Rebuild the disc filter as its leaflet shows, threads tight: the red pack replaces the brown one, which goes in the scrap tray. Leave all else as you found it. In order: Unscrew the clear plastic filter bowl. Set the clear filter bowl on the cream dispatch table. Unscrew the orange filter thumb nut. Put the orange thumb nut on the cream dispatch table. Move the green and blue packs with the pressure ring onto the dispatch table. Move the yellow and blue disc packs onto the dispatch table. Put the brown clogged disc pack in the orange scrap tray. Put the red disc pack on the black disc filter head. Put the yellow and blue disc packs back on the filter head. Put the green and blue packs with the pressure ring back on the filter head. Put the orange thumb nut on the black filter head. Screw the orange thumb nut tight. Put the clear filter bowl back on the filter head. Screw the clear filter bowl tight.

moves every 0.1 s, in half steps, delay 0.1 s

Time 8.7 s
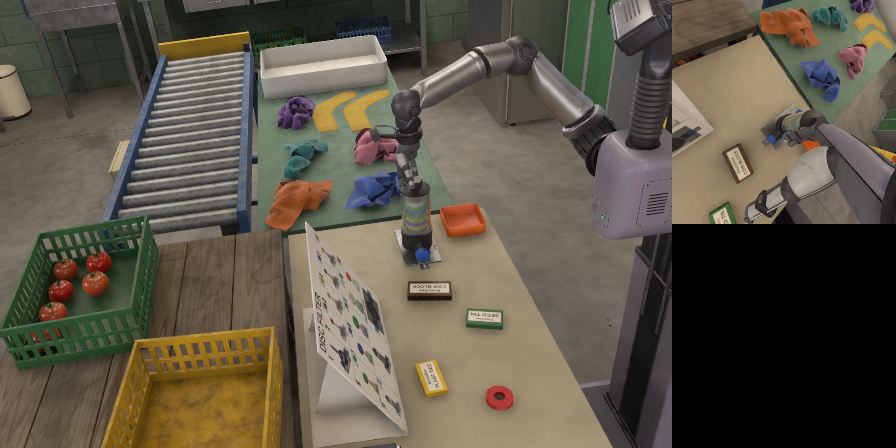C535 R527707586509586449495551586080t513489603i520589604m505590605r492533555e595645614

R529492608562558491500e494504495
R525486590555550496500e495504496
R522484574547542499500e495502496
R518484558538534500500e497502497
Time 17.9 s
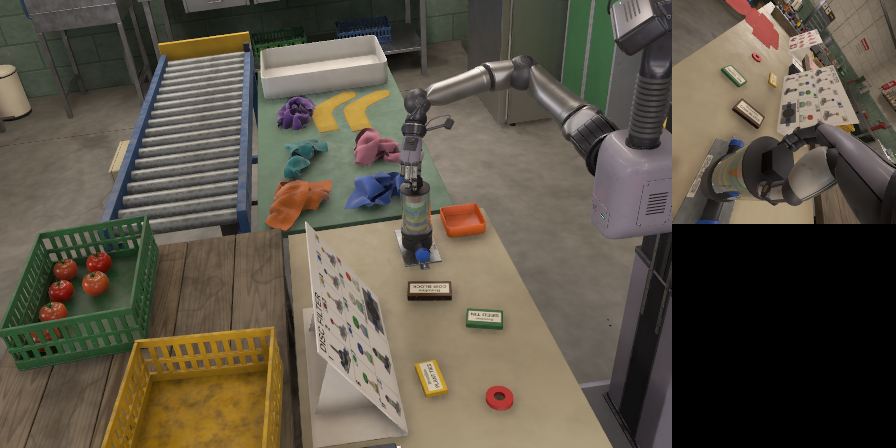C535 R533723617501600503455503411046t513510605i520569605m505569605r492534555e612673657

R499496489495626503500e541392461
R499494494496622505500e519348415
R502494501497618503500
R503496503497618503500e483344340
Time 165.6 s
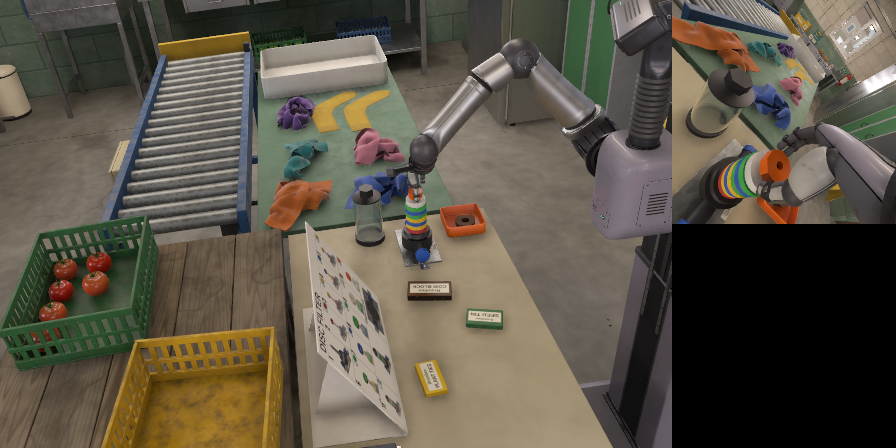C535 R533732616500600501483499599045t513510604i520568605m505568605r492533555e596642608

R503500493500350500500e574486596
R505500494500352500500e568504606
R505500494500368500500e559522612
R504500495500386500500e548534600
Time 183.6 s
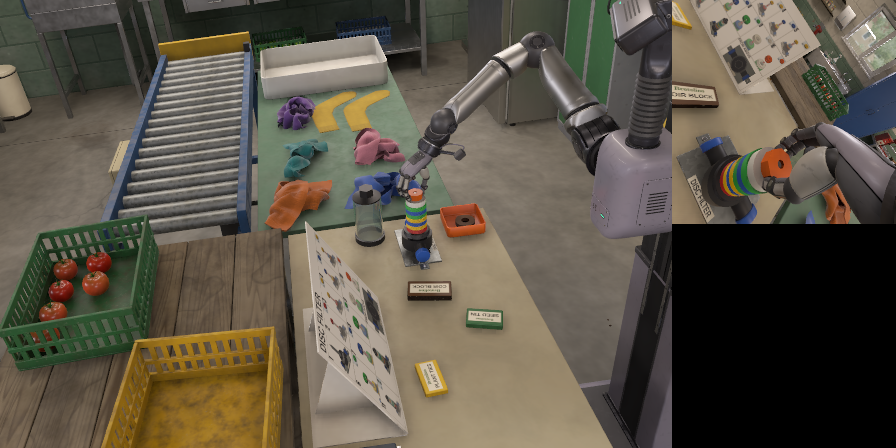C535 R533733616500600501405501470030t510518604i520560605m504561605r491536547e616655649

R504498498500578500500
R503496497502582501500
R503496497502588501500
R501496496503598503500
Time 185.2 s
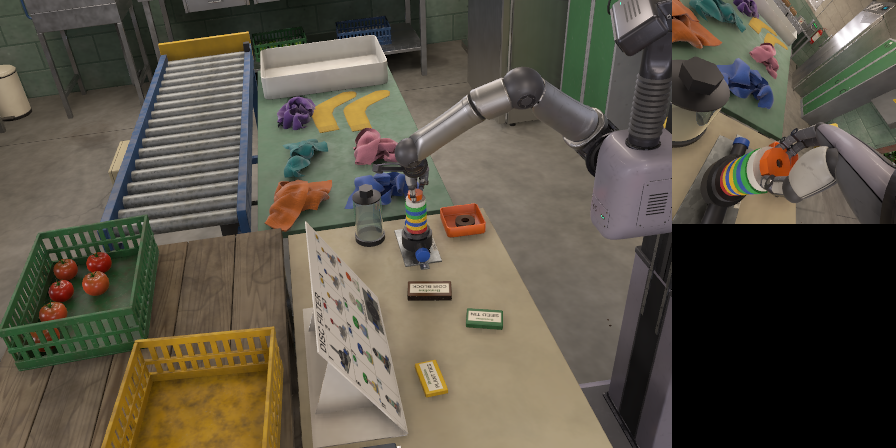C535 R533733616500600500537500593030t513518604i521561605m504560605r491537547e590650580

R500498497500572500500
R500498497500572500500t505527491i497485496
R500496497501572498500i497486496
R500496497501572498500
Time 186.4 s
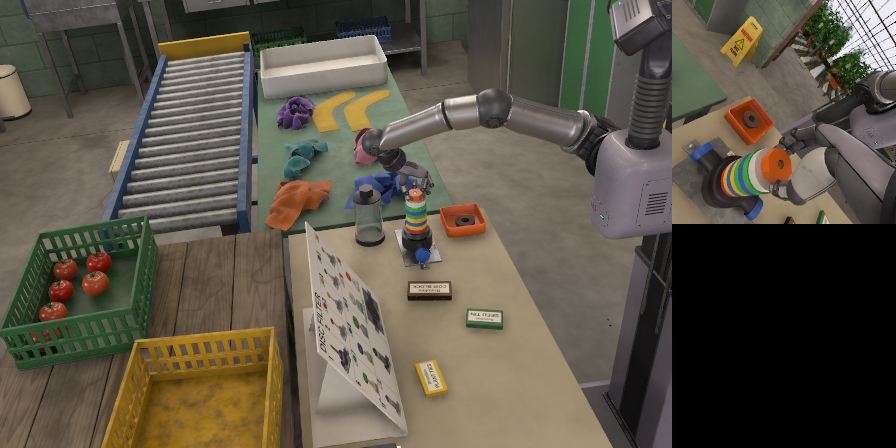C535 R533733616500600501599500512027t502520603i522559605m506561605r491537547e577666592

hold
hold
hold
R501498498500500500500t511514497i498492498m499494498
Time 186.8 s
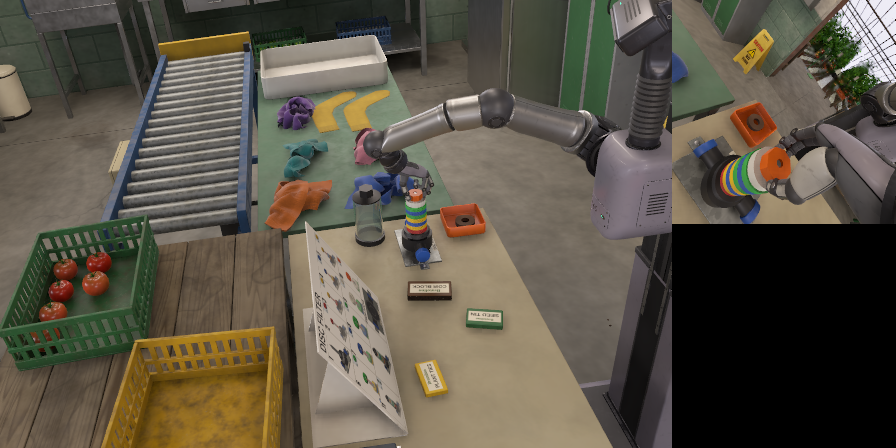C535 R533733615500600501597500524028t505519604i521560605m505560605r491537547e578665590

R501496498500498500500t501501500i500499500m500499500
R501496498500496500500t500499500i500501500m500501500
R501496498500496500500t501497500i500503500m500502500
R501498498502496501500t501497500i500504500m500504500
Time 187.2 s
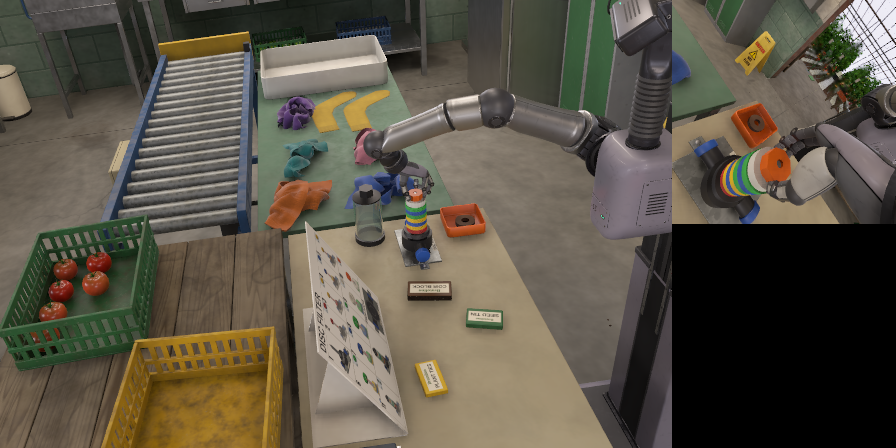C535 R533733616500600501597499526032t504517604i522561605m505562606r491537547e578665590

R501496498500494500500t503492500i500507500m500507500r500499502
R503488500500494500500t505488500i499511500m500511499r500498505
R501476498500492500500t506491500i499508500m500508499r501498505
R500456500499488502500t505495501i498504500m500504500r501499505
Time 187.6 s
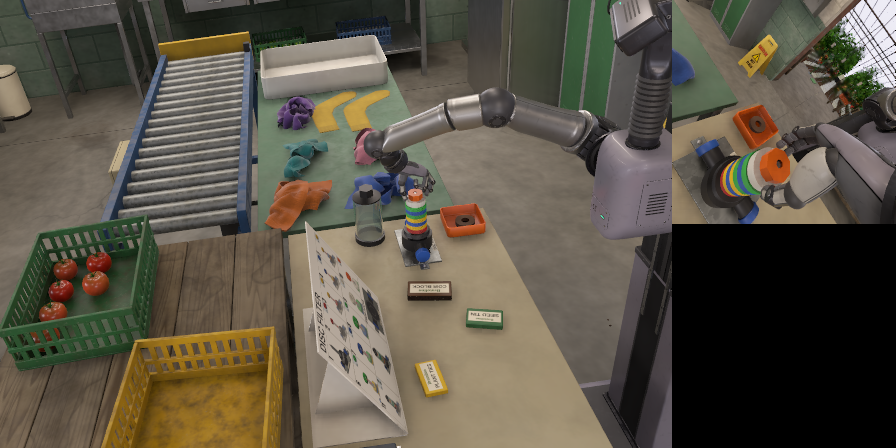C535 R533732616500600501596499529050t508508604i521571605m505571605r491535550e578664590

R497442500499484502500t503499501i499501500r500499504
R493444502499478502500
R488456506500470500500r500500502
R484472507500454500500
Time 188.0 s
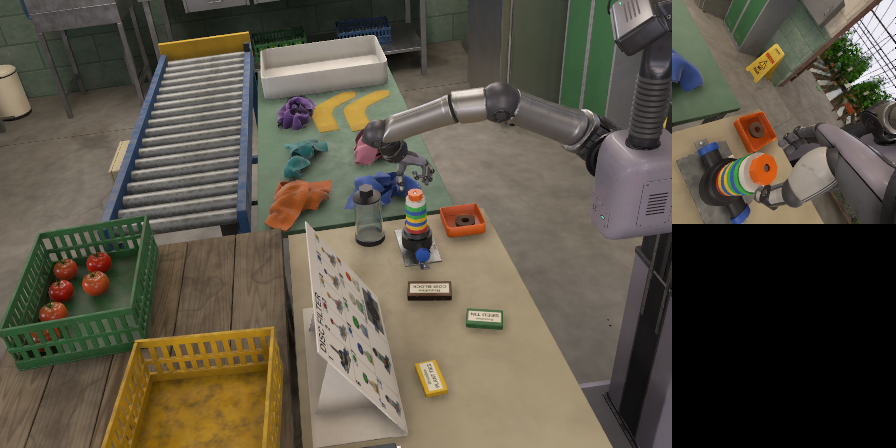C535 R532724616500600500593500538055t512505605i520573605m505573605r491534555e580661589

R484482507500436500500
R481490508500414500500
R477492510502398501500
R470494515502386501500e539452480
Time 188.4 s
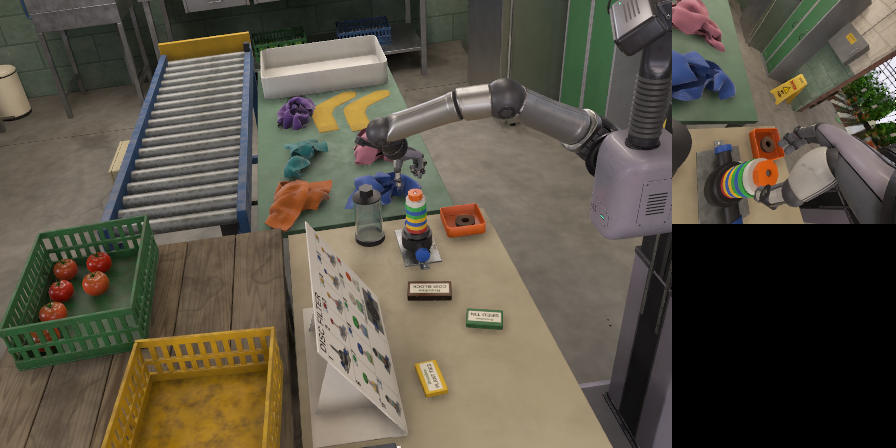C535 R529722618500600499573501569055t512505605i520573605m505573605r492534555e582658586

R465496518503378500500e542448493
R462498518501374498500
R459498519501372498500
R459498519500372500500
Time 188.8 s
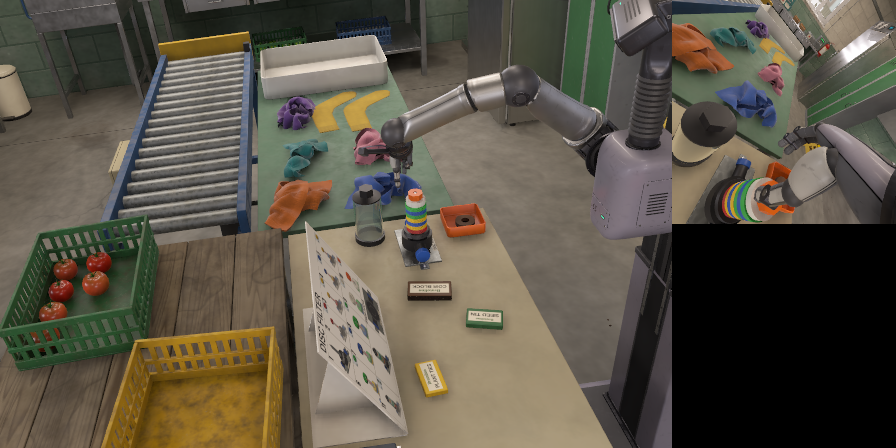C535 R523722621500600500514500599055t512505605i520573605m505573605r492534555e589650584

R459498519502374501500
R459500519502374501500
R459500516500374503500e530472612
R459500516499372502500
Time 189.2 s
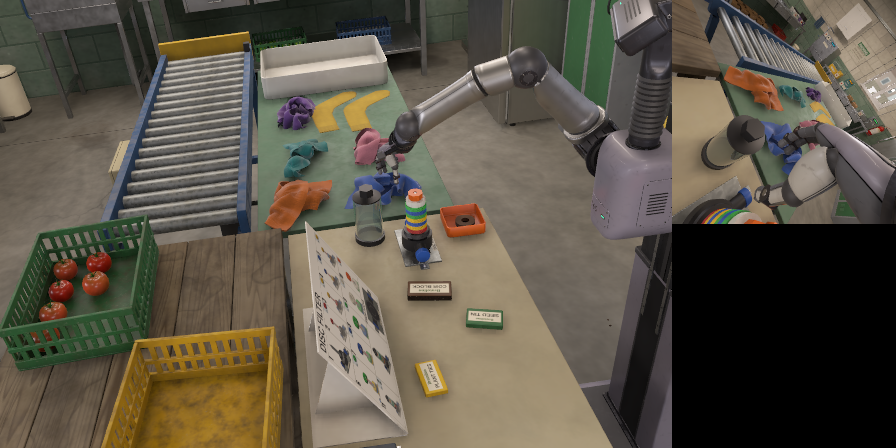C535 R516722624501600500447500585055t512505605i520573605m505573605r492534555e594643592

R459500516499372502500
R458500517499374502500
R459498519500376503500
R462496521500386503500
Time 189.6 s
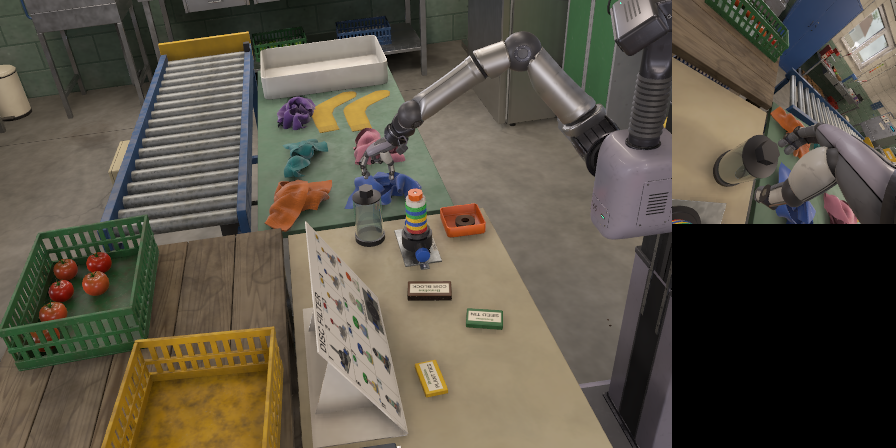C535 R509722626502600499404502529055t512505605i520573605m505573605r492534555e598644618

R466496524502398504500
R474494523499414504500
R479496519499430504500
R487496513500448503500
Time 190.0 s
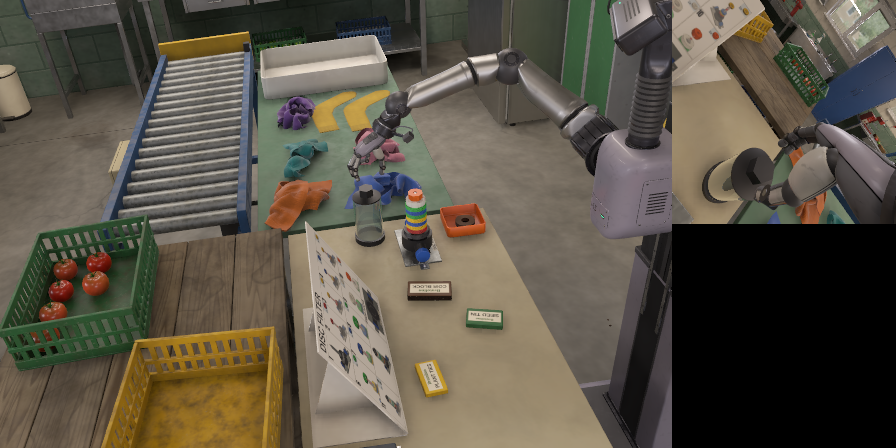C535 R503722629501600500403501475055t512505605i520573605m505573605r492534555e598661641

R492498507500466503500
R497498503500480500500
hold
R501498498500496500500
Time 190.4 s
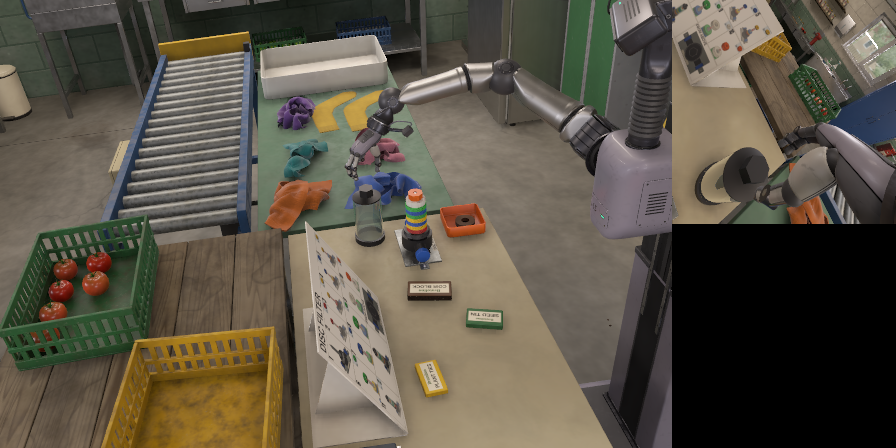C535 R502722631500600500410500456055t512505605i520573605m505573605r492534555e596669644

hold
hold
R501502498500506500500i500499500
R500508497500514500500t501504500i500497500m500498500r500500499
R498516496500530500500t500501500i500499500m500499500r500499500
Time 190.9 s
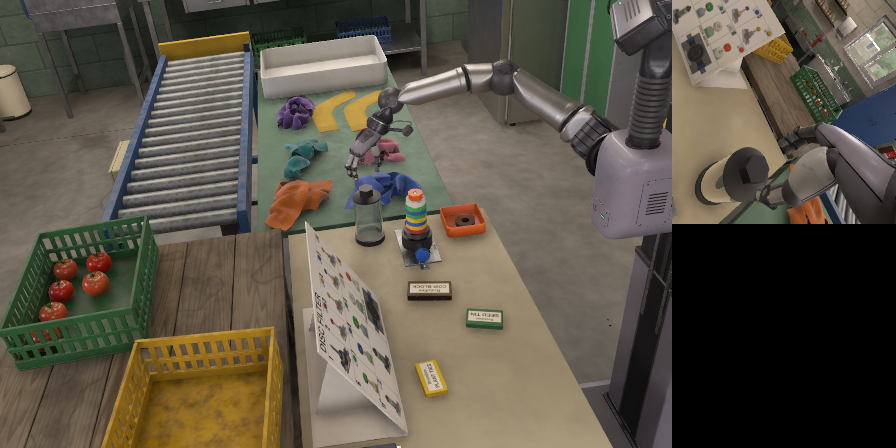C535 R502722631500600500410500456055t512505605i520573605m505573605r492534555e595669644

R498524496502544501500t500504500i500498500m500497500r500500499
R499530494502554501500t500499500i500501500m500501500r500500501
R499532494502554501500m500501500
R500536497500542500500
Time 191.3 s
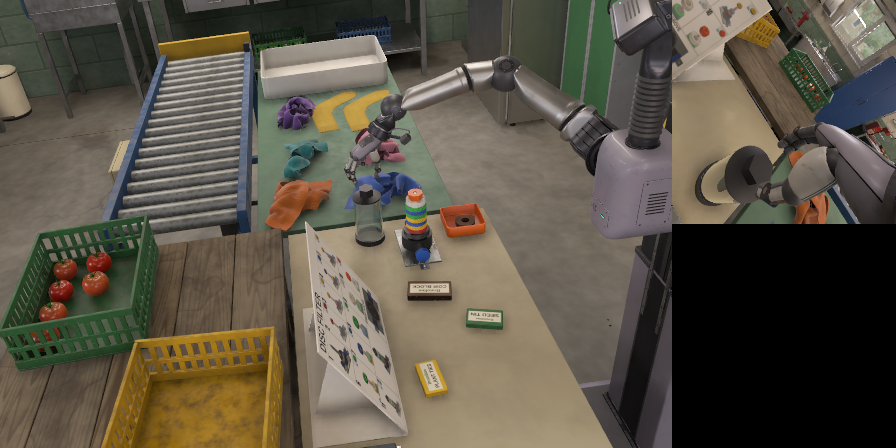C535 R501726630500600500403500475050t512508605i520571605m505571605r492534555e596665642

R498540499500526500500t500503500i500495500m500495500
R500540500t500511500i500488500m500488500e488508493
R501536498t500511500i500488500m500488500
R501524498t500511500i500495500m500494500
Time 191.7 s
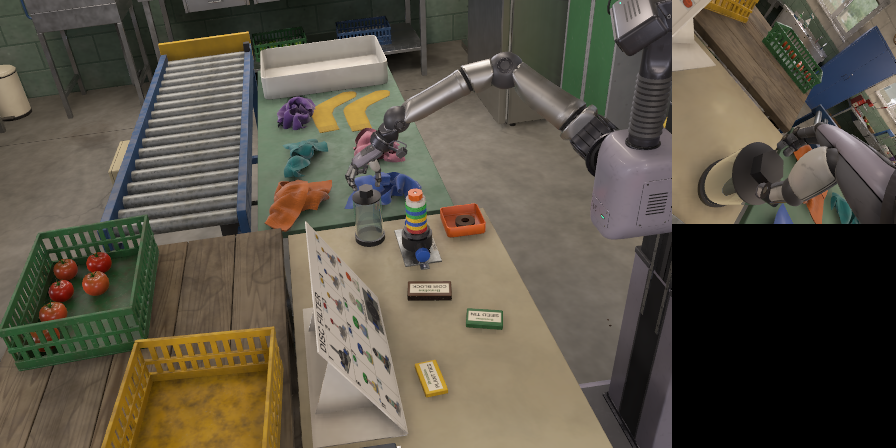C535 R501732630500600500400500494044t512510605i520566605m505567606r492534556e594662637

R503512497t500499500m500498500
Rt501511498i499494499m500494498r500500498
Rt502523493i498487497m500488496
Rt504533488i498483496m500484494r500500497
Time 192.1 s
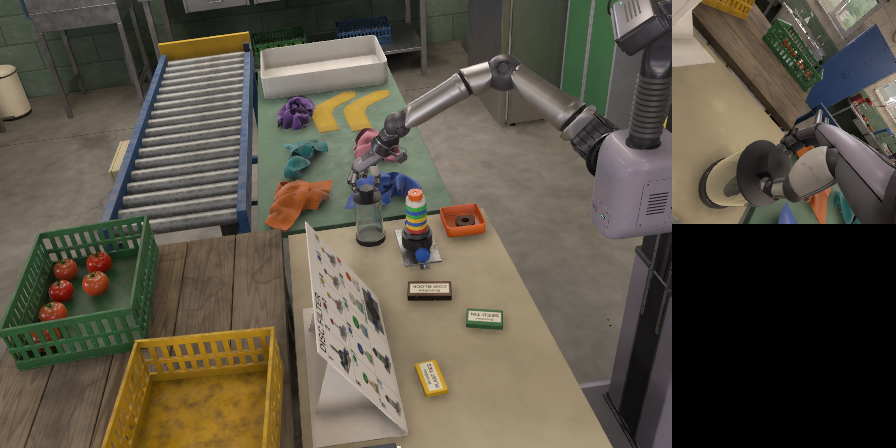C535 R501735630500600500400500494033t512516605i520561605m505561605r492534556e593664637

Rt503531489i498484496
Rt503531489i498483495m499484494r500500498
Rt503529490i498484496r500500498
Rt502526491i499485496m499486495r500500498
Rt502524493i499487497m499488496r500500498
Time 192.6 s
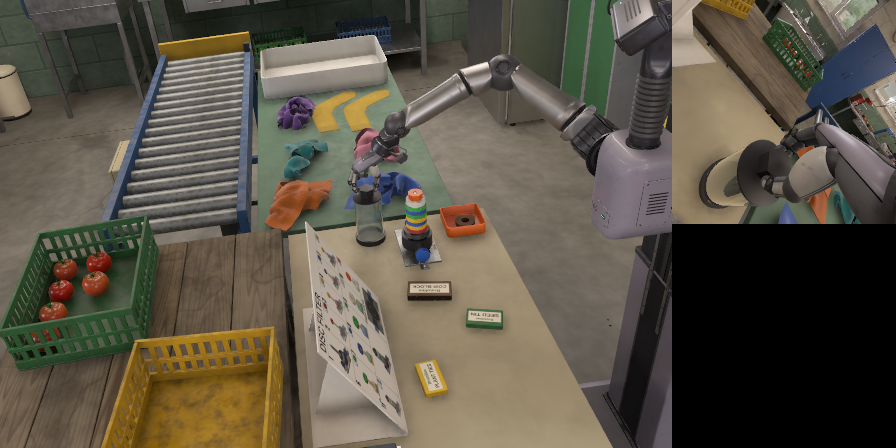C535 R501735630500600500400500494030t513517605i519560605m505560605r492534552e593664637

R501500498t502521494i499489497m500489497r500500498
R501490498500498500500t502520495i499489498m500490497r500500498
R501476498t501519495i499490498r500501498
R501452498500496500500
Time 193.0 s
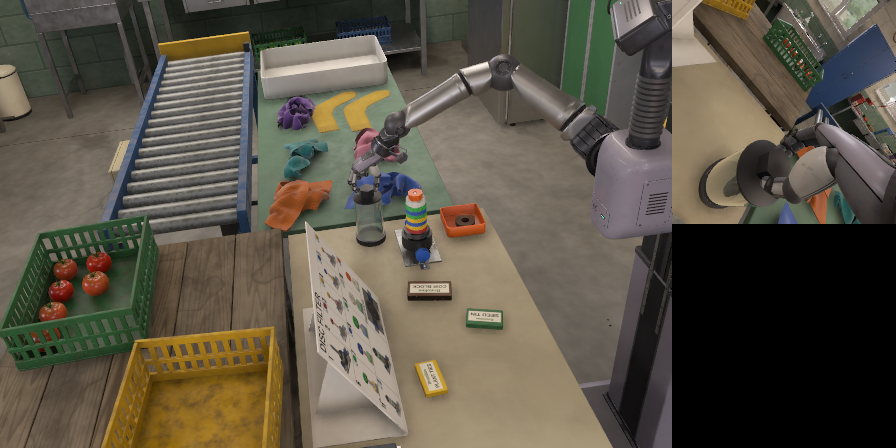C535 R501735630500600500400500494031t513517604i520560605m505560605r492534549e593664637

R503430497500494500500t501519496r500501499
R507420495500490500500r500501499
R507422495500482500500t501519495
R509420495500462500500
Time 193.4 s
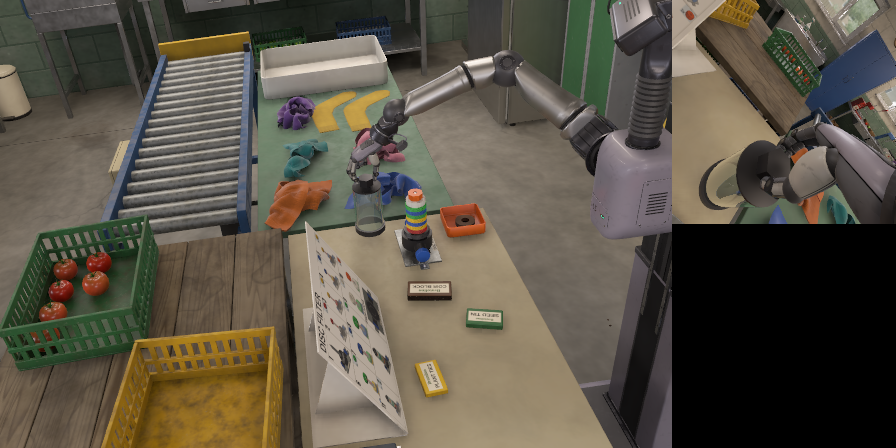C535 R501725630500600500400500490031t512516605i520560605m505560605r492535548e595661638

R511414493500438500500
R513390493500416500500t502521495r500501499
R518372491500404500500t502522494i499489497
R520378491499410502500m499489497
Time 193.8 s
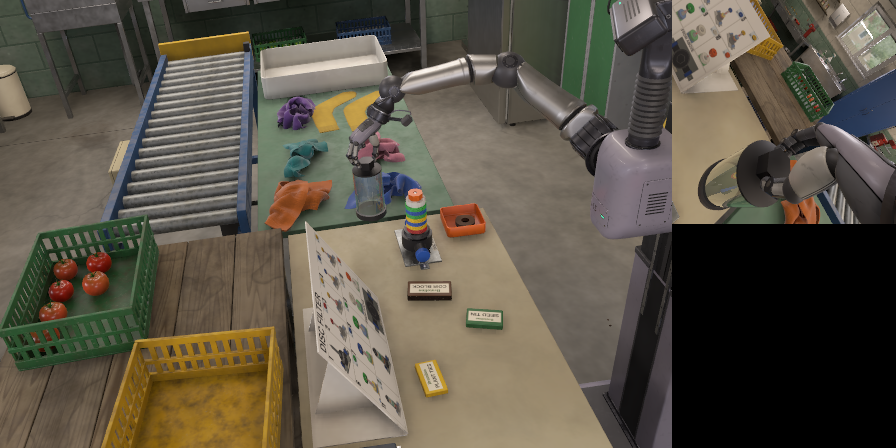C535 R502710629501600501409501458031t512516604i520560605m505560605r492536547e597664642

R520402488499422502500
R520422488500434500500t502523494
R523432488500440500500
R543438478500432500500
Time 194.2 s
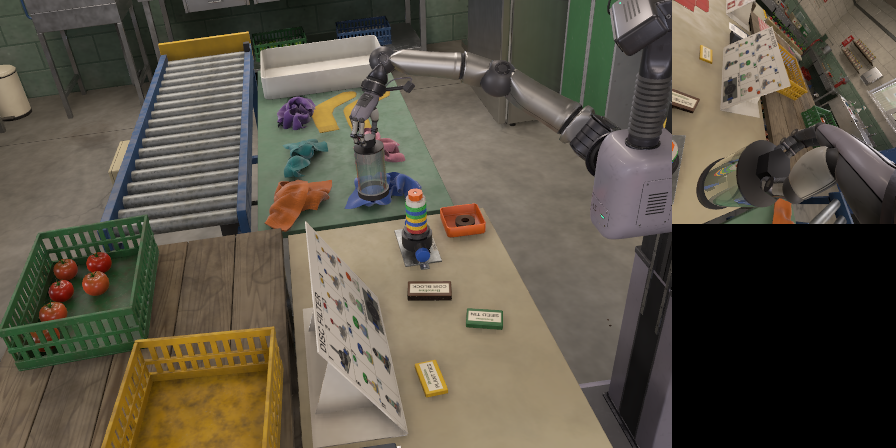C535 R505694628500600500435500424031t512516604i520560605m505560605r492537546e590666635

R562442468500424500500t502521495m500490497
R577458462500426500500
R581476463500436500500
R583492464500444500500
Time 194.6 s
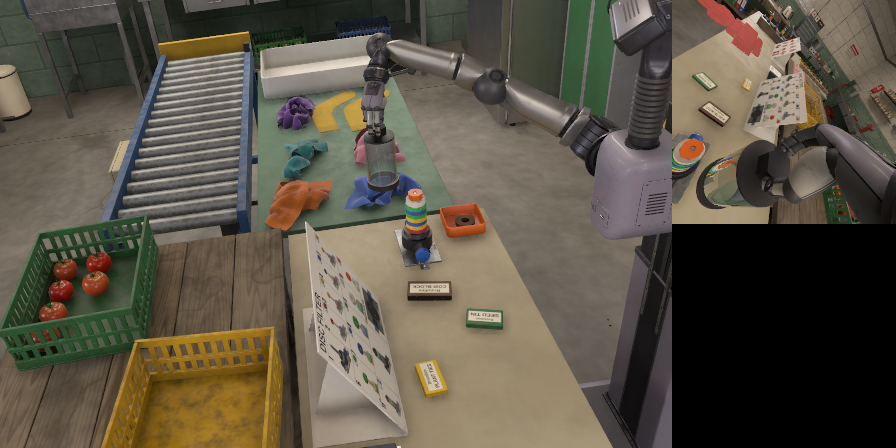C535 R513687624500600500470500405031t512516604i520560605m505560606r492537546e584667627

R584500463500444500500t502520495i499490498m500491497
R588502458500442500500
R577502459500448500500e537498543
R558500470500460500500
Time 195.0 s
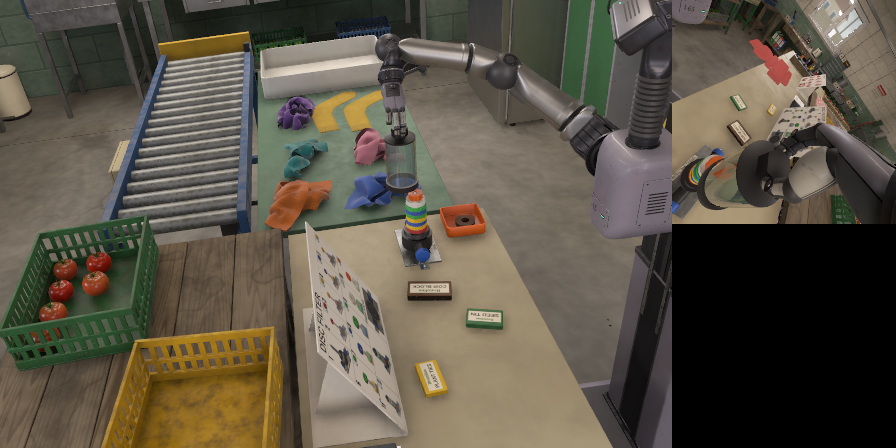C535 R527687618500600500501500400031t512516604i520560605m505560606r492537546e593662637

R538500482500474500500
Ri499491498
hold
R505498497
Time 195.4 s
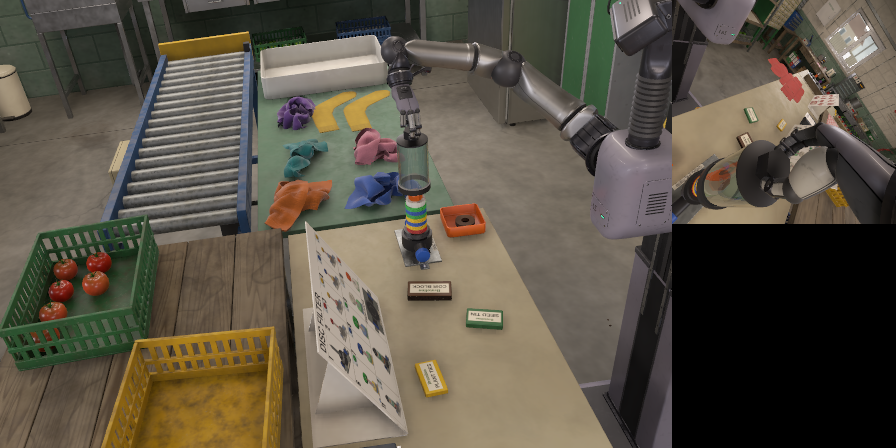C535 R532687616499600500515500401031t512516604i520560605m505560606r492537546e597663641

hold
hold
hold
R503506497498494499500
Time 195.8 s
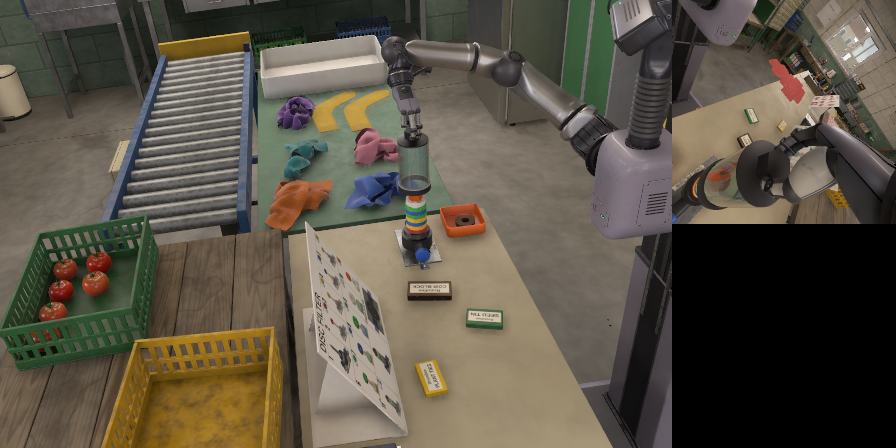C535 R533687616499600500516500401031t512516604i520560605m505560606r492537546e597663641

R502518494498488499500
R502532494497476500500
R502544494497466500500
R503558497497450500500
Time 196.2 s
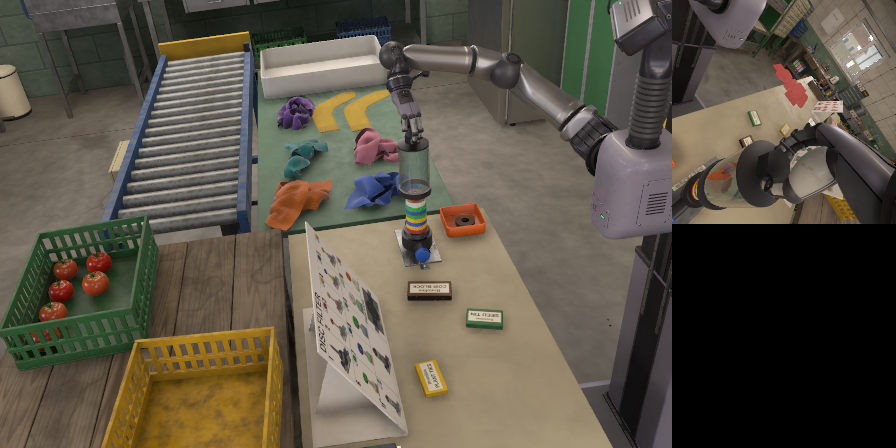C535 R533691615500600499524499403031t512516604i520560605m505560606r492537546e596664641

R503572497500436500500
R503586497500424500500
R503592497500418500500
R504588498500422500500
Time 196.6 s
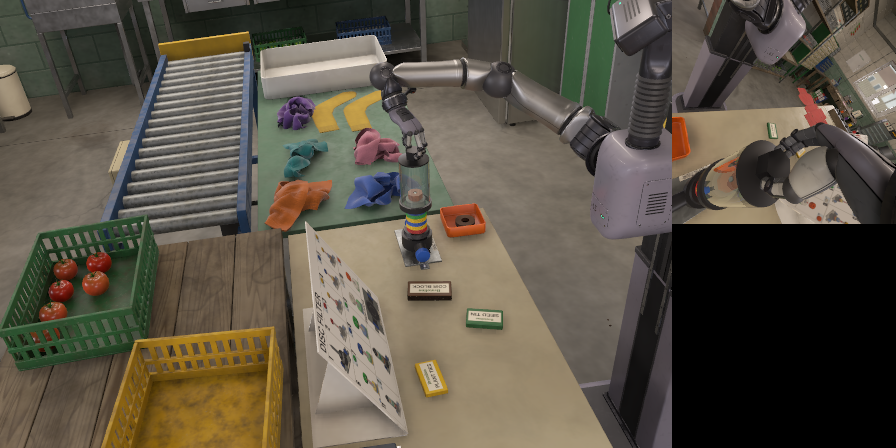C535 R533703615500600499556499417031t512516604i520560605m505560606r492537546e591668638

R504578498500430500500
R504560498500446500500
R504544498500462500500
R504532498
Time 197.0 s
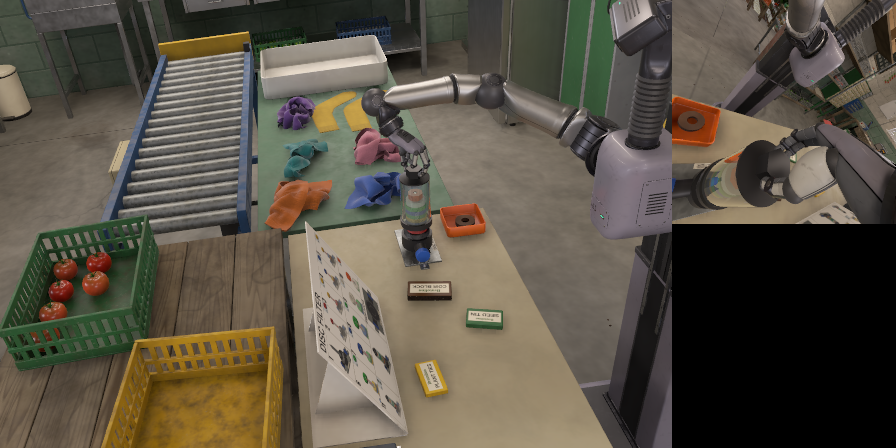C535 R533715615501600499582498443031t512516604i520560605m505560606r492537546e585673633

R504524498
R503520500
R501518498500506500500t502518496m499491497
R501512498500546500500m499492497
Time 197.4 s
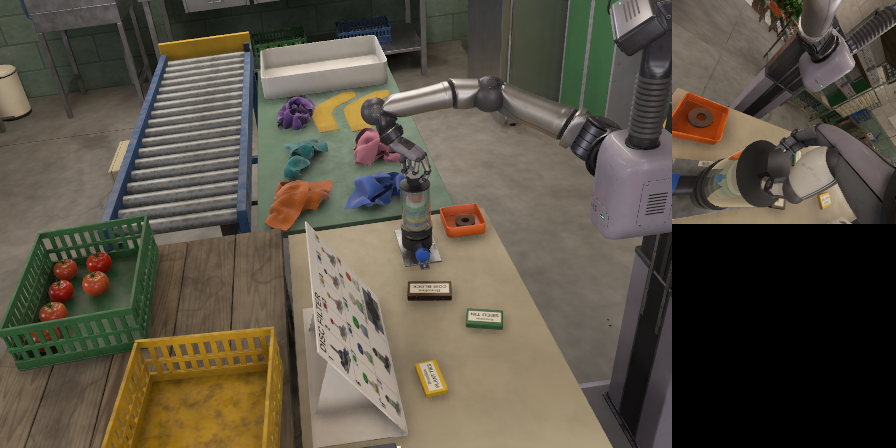C535 R533720615501600499585498448031t512516604i520560605m505560606r492537546e584675632

R500506497502590501500t502517496i499492498
R501502496502624501500t501517496
R500500497500642500500
R500500497497648500500t501520495i499491498m500491497
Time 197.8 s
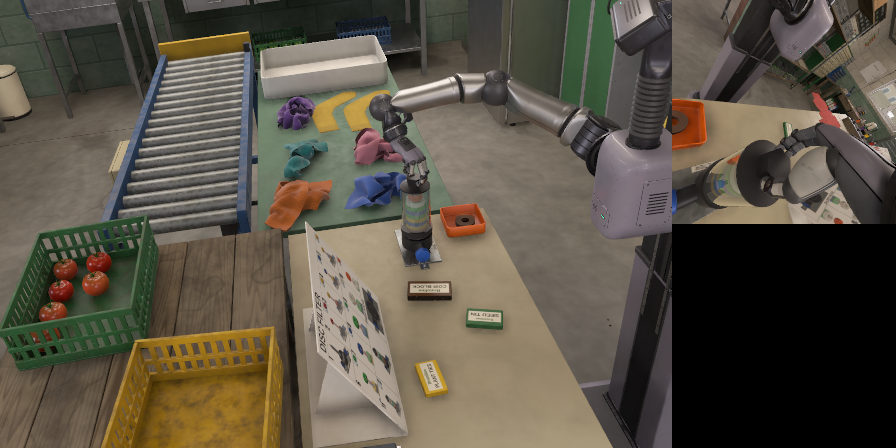C535 R533721615500600500553500415031t513516604i520560605m505560605r492537546e589674640

R500500497497650500500t502522495i499490498m500490497
R500502497497650500500i499489498
R500502497496650502500t503522494e607520565
R500502497496644502500t503521495
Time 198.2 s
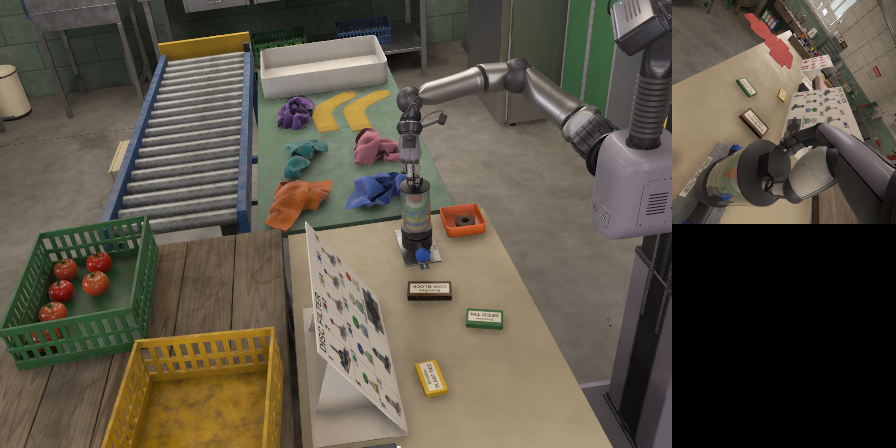C535 R533721615500600501473501404031t512517604i520560605m505560605r492537546e606673654

R500502497497638503500t503519495i499490497
R500502497497632503500m499490497e548486513
R500502497497628503500t503518496e527476501
R501502498499628502500t503519495i499490498e507478495
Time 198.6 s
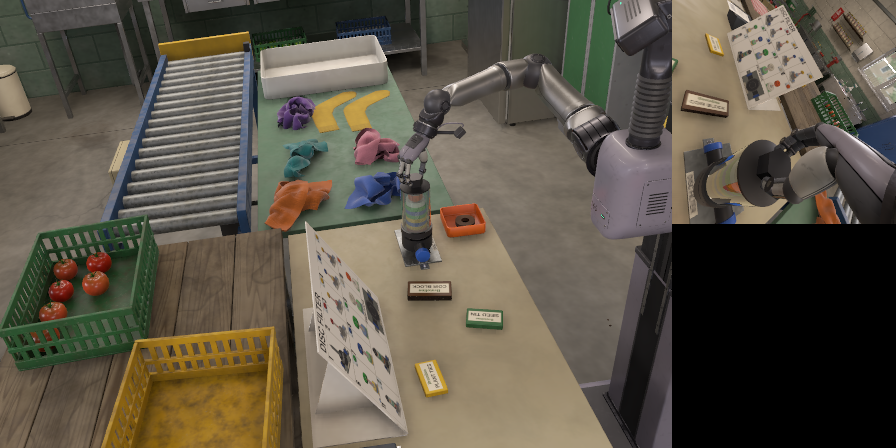C535 R533721616500600501414500449031t512517604i520560605m505560605r492537546e618674660

R501502498500632503500t503521495m500489497e478476482
R501500498500640503500t504521495i499489498
R500500500502646504500e437430439
R502500501503648503500
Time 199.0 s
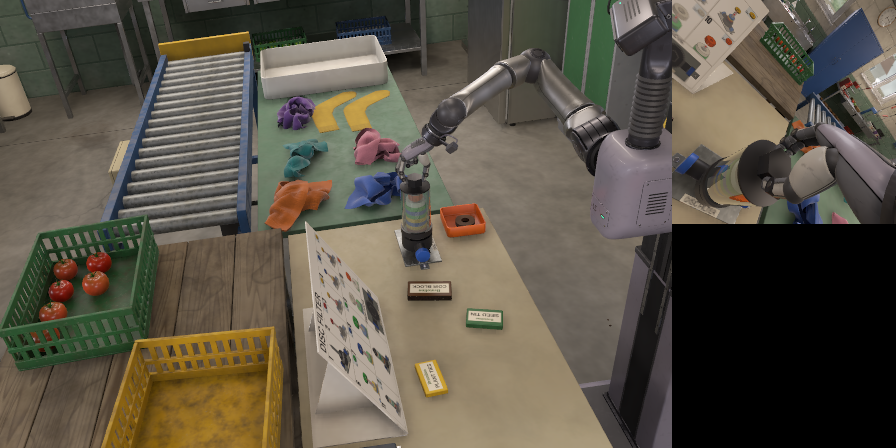C535 R533721616501600500402500520031t511517604i521560605m505561605r492537546e617669658

R503502500503650503500t504520495
R503502500504650501500t502513498i499493499m499493498
R503502500504650501500t500503500i500498500m500498500
R503502497504650501500t499500500i500501500m500501500
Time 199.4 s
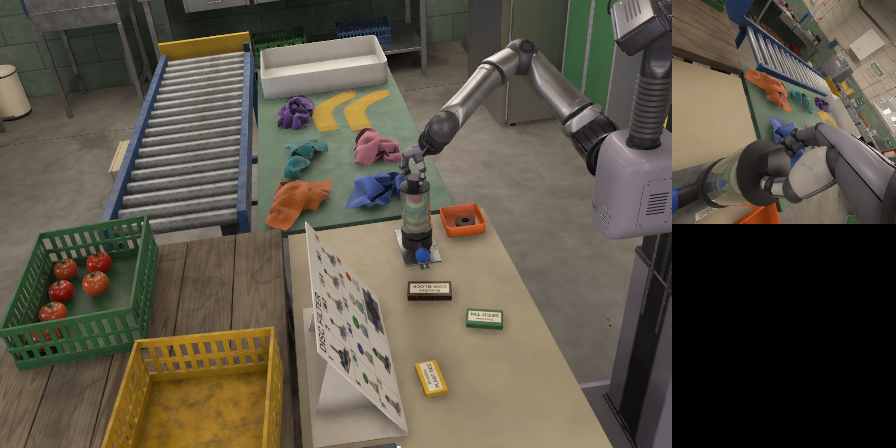C535 R533721616500600500448500585032t513516605i521560605m505560605r492537546e605657643

R503502497503652500500
R504502495504652498500e428506398
R504500495503650497500e436506392
R502498494503650500500e444508391
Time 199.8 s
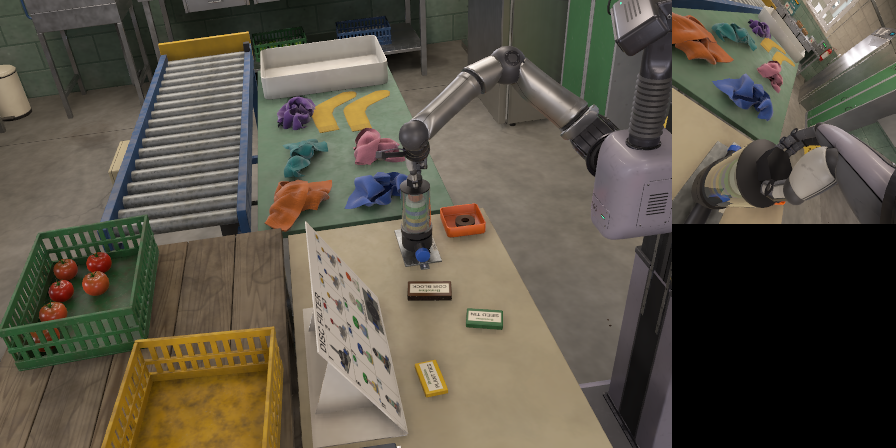C535 R534722616501600500529499596035t509514604i521561605m505562605r492537546e592654626

R499496494503650500500t504503500e449520397
R498496496502636501500t505497500i500507500m500507500r500500501e458528418
R495494496502596501500t506496500i499508500r500499504
R497494497500554503500t507496500i499506500r500497505e484514469
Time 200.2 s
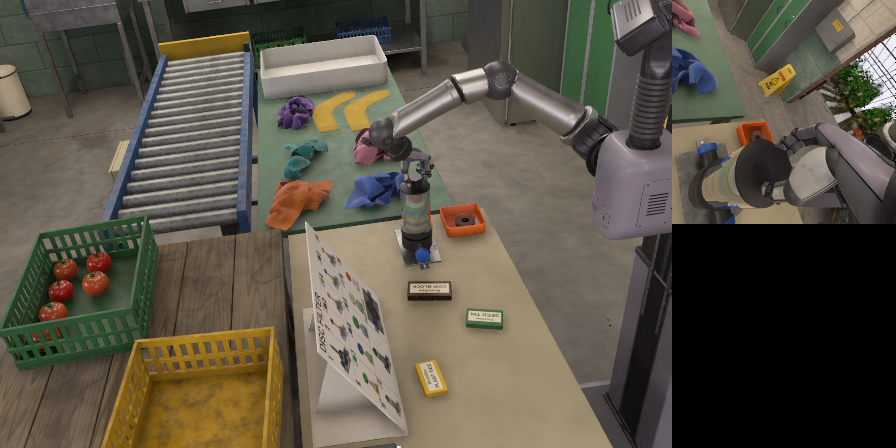C535 R534722616503600500584498554037t509513604i521563605m505563605r492537547e584657610

R500494497502524501500r500498506
Rt500499500
Rt498501500r500500503
Rr500500502
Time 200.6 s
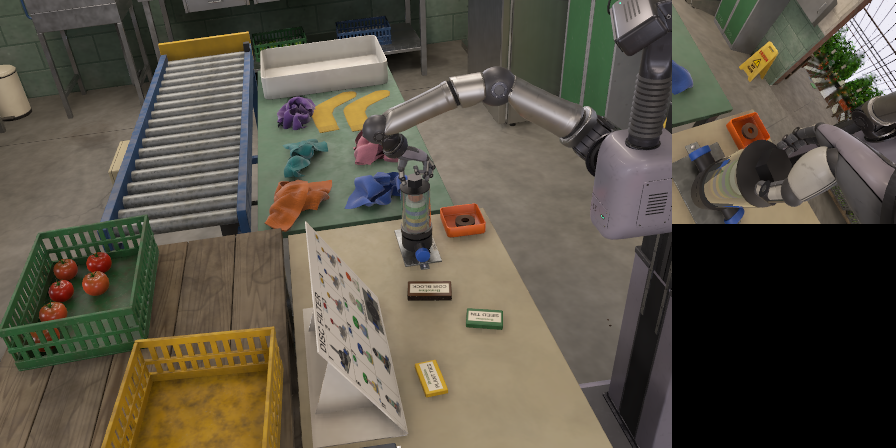C535 R533722616502600500595498532047t515509604i520568605m505569605r492534553e582659606

hold
hold
R500498497500454503500e514474476
R500498497499408504500
R500498497499372504500
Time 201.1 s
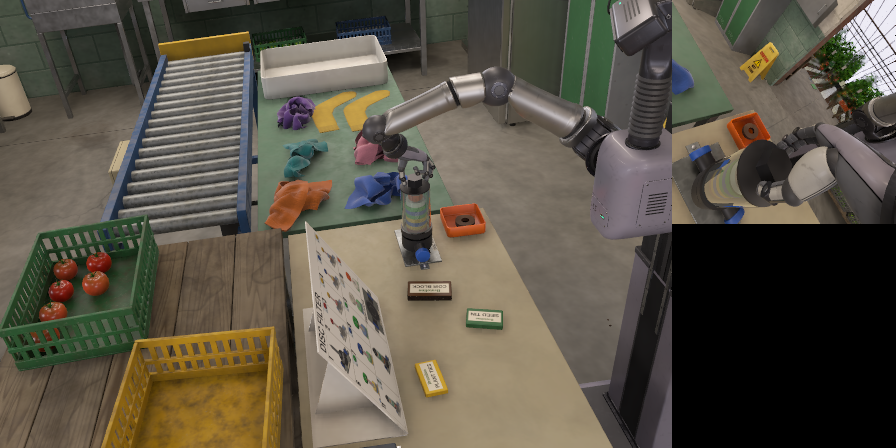C535 R533722616502600500593498536046t513510604i520568605m505569605r492534555e582658605

R503496497499358502500
R503496500500352500500e572424504
R503496500501350498500
R503498497500350500500e581436542
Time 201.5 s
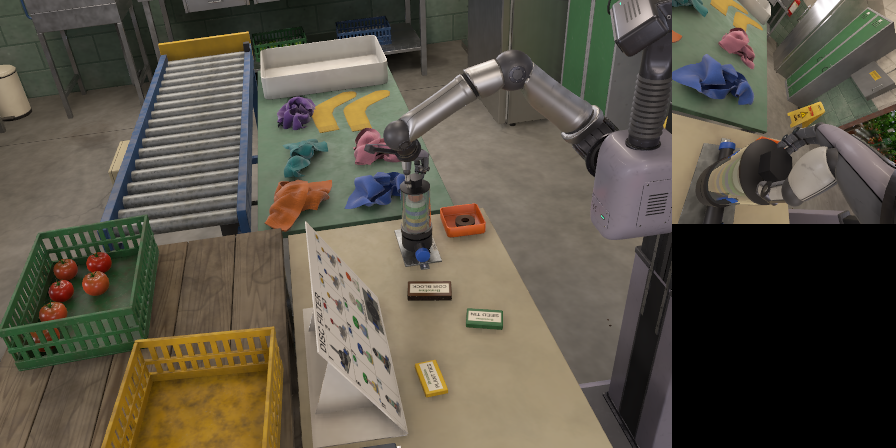C535 R533722616500600500545500589046t513510604i520568605m505569605r492534555e591646602

R504498495500350500500e583450569
R502498494500350500500e582466592
R502500494500348500500
R502500494500348500500e580504621
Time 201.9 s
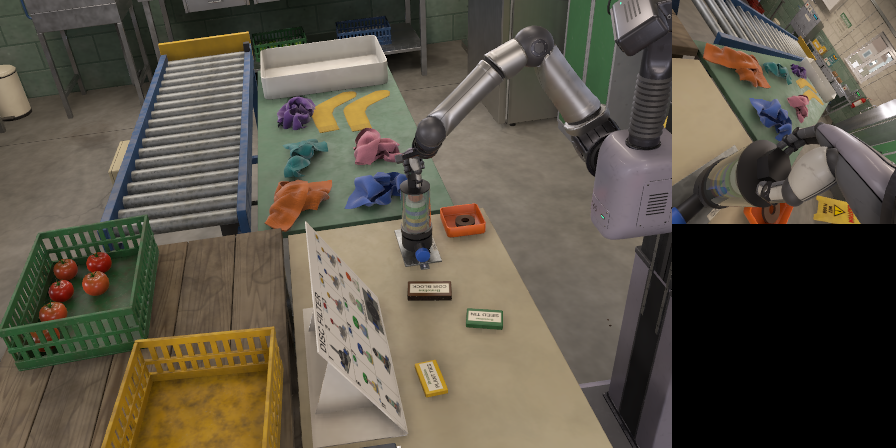C535 R533722616500600500464500593046t513510604i520568605m505569605r492534555e604637611

R503500493500350500500
R503500493499360502500
R501498496500368503500e552580642
R498498496500376503500
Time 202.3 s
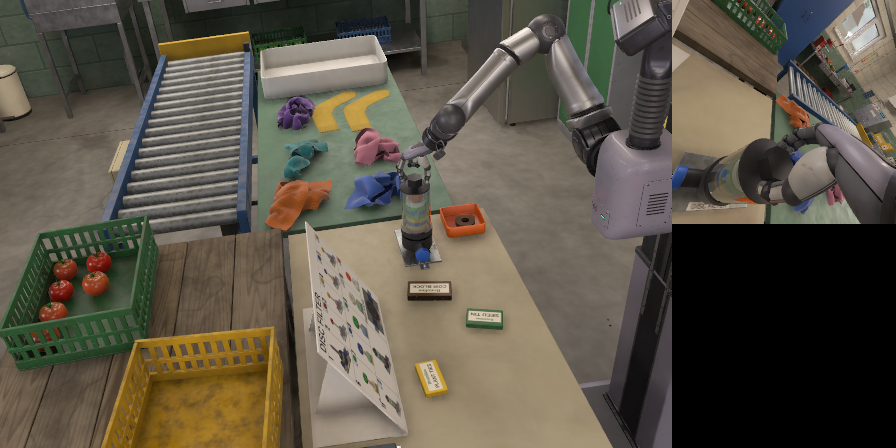C535 R533722616502600499407502536046t513510604i520568605m505569605r492534555e616639631

R498498496500378503500e525646641
R498500496500378503500e506672623
R500500500500376503500e488660588
R502500504499372502500
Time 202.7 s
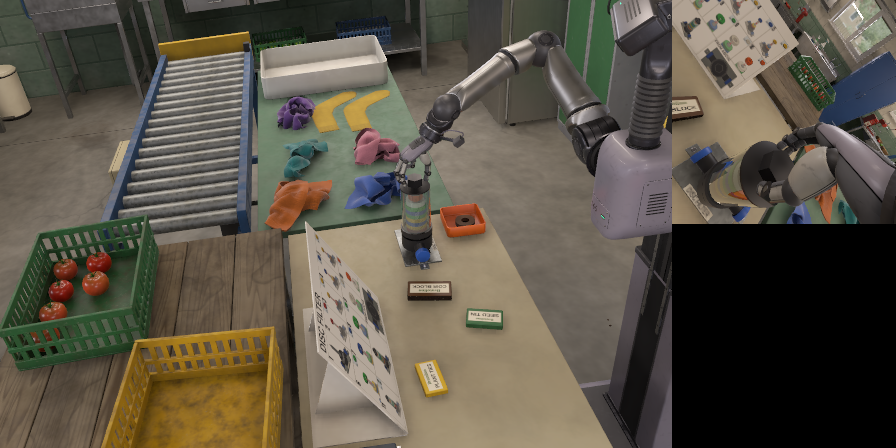C535 R533722615501600500405501470046t513510604i520568605m505569605r492534555e620659653

R503498505499366502500
R502498501499358502500
R500496497497352503500
R499496494496348502500
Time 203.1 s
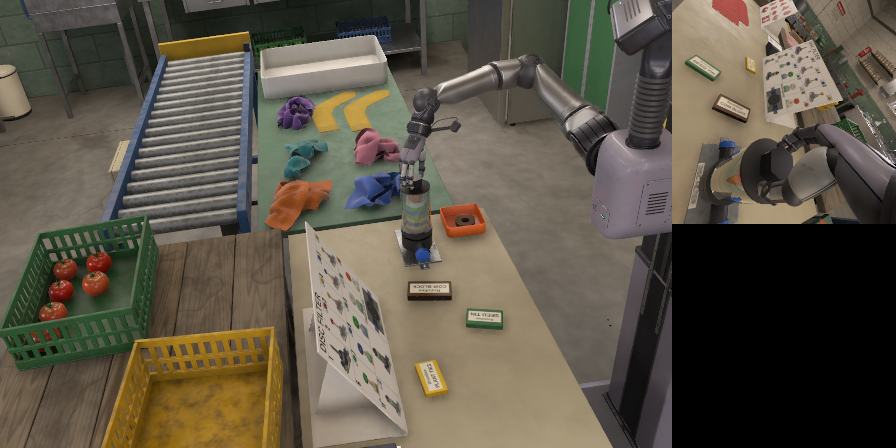C535 R533722616502600502448503414046t513510604i520568605m505569605r492534555e613673657

R499496492496348502500
R501498493494348501500t499502500i500498500m500498500
R501498493496348499500t499505500i500495500m500495500
R502498494497350500500m500495500
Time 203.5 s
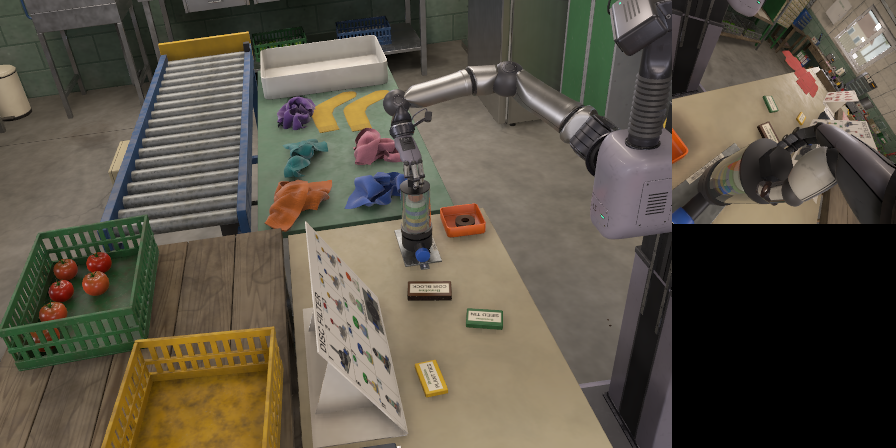C535 R533722616500600502529502404045t513510604i520568605m505568605r492534555e596672646

R502496494498384499500t500505500i500495500m500495500
R503496497498434499500t501500500i500499500m500499500
R503498500500506500500t500510498i499495499m500496498
R503498500500570500500t499521495i499490498m500491497r500500497e535502549
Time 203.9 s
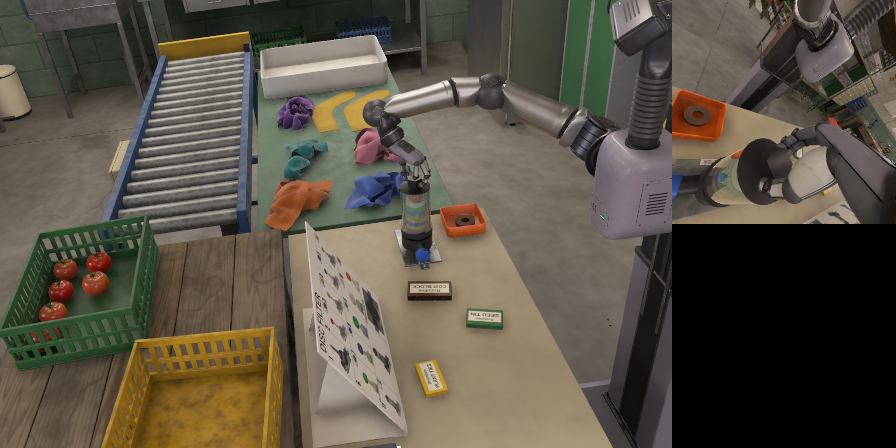C535 R533722615500600500582500443037t514514605i520564606m505563605r492534555e585674633

R503498500502614501500t500526492i499487497m500489496
R504498498500636500500t501522495i499489498m499491498
R503498497500646500500t502518496m499492498r500500498
R503498497498648499500t502513498i498492499m500494499r500500498
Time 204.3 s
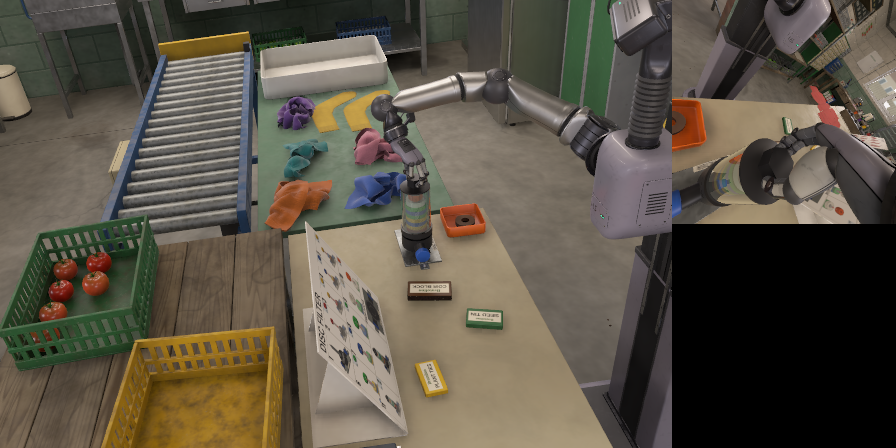C535 R533722616499600501547501412032t512517604i521563605m505561604r492534552e592673642

R501498496497650500500t502510498i499494499m500496499r500500498
R501498496497648500500t502509498r500500498e607512565
R501498496497644503500t502508499i499494499r500500498
R501498496497638503500r500501498
